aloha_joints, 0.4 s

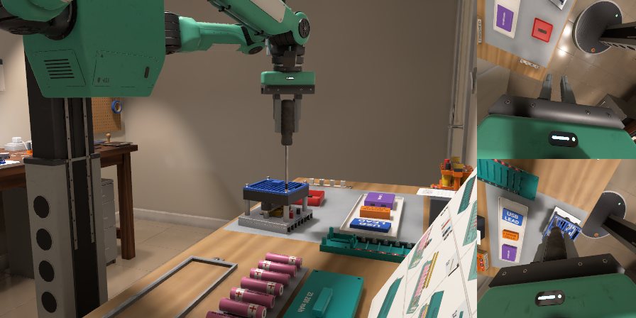R joints 98 14 -109 91 -81 72 -48, 574 13 240, -2 2 -100, -85 -53 0, 29. L joints 95 72 -71 127 107 -108 -16, 415 341 442, 0 -1 -100, -96 -27 0, 18. Torso joints 790. Base. Camera 877 -852 309, -43 89 -15, 90 44 -1
[1.666, 1.264, -1.231, 2.219, 1.867, -1.884, -0.286, 0.16, 1.705, 0.249, -1.901, 1.591, -1.422, 1.254, -0.836, 0.26, 0.790, 0.000, 0.000, 0.000]

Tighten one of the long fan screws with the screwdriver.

[1.667, 1.262, -1.230, 2.219, 1.869, -1.886, -0.284, 0.16, 1.743, 0.226, -1.956, 1.579, -1.391, 1.230, 0.109, 0.00, 0.789, 0.000, 0.000, 0.000]
